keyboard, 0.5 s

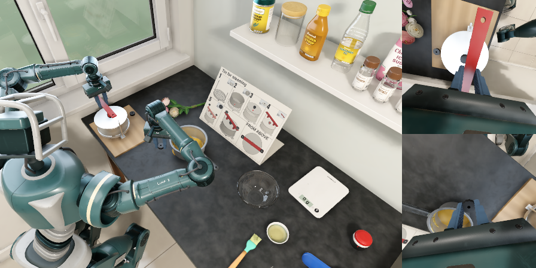R -165 944 777, 0 100 0, -99 0 12, 25. L -452 899 993, 1 100 0, -77 0 -64, 23. Base. Camera 1091, 1 75 67, 100 -1 0

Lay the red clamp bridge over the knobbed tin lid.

R> x25 L> d7 f27 w10 x23
